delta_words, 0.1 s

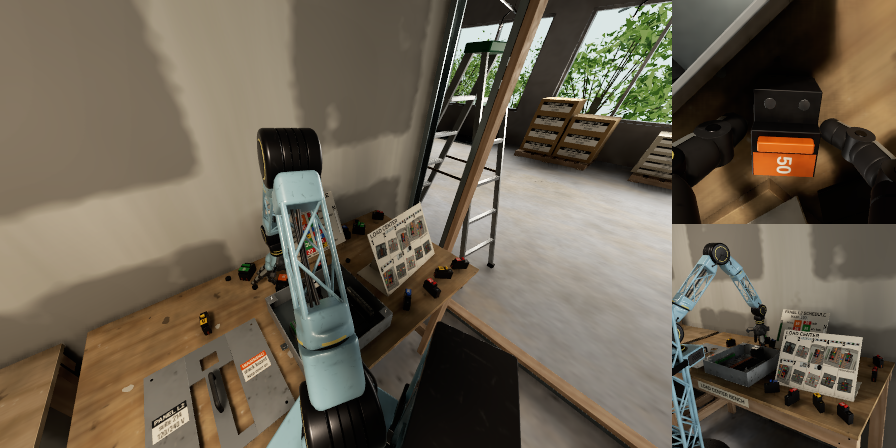R -239 791 695, 0 100 -1, -99 0 10, 63, tips 0 -44 176, 30 125 157, 0 42 178, -30 124 157. Base. Camera 835, 0 56 83, 100 0 0

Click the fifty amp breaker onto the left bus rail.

R left 1 down 2 tipaway 0 open 1t500500500i500499500m500500500r500501500 B500500500
